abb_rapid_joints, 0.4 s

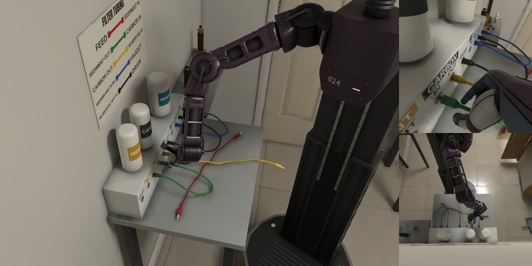R joints 61 45 -125 68 -116 68 32, 381 -437 897, 34 -38 -86, -87 -47 -14, 9, tips 13 24 104, 13 54 105, 6 37 59, -8 34 54, -18 34 47. Torso joints 898. Base. Camera 984 239 1851, -56 -49 -67, -66 75 0
MoveAbsJ [61.3,44.7,-124.7,68.4,-116.3,67.9,31.9], vmax, fine, tool0;
g_MoveTo 8.7;
Set_thumb [12.5,24.3,104.0];
Set_index [12.6,54.5,105.2];
Set_middle [5.6,36.8,59.1];
Set_ring [-8.0,34.2,53.8];
Set_little [-18.2,33.7,46.8];
Set_torso [898.2];
Set_base [0.0,0.0,0.0];

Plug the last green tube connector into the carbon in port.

g_MoveTo 0.0;
Set_thumb [12.6,30.3,104.0];
Set_index [13.5,47.4,105.3];
Set_middle [5.5,36.1,62.4];
Set_ring [-8.0,34.1,55.5];
Set_little [-18.0,32.6,49.7];
Set_base [0.1,-0.1,0.0];
